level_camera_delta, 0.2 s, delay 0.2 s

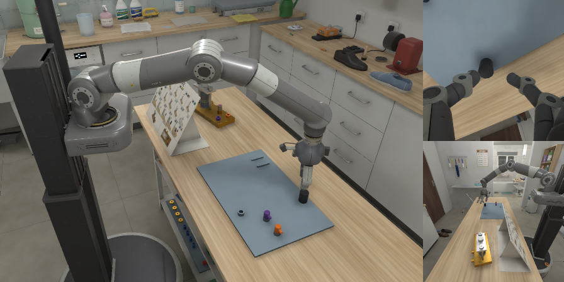R 336 832 968, 0 100 4, 16 -4 99, 43, tips 0 -34 176, 30 125 157, 0 32 178, -30 124 158. Base. Camera 936, 0 57 82, 100 0 0

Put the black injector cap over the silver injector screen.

R507506486499494500501t500500500i500500500m500501500r500502499 B500500500
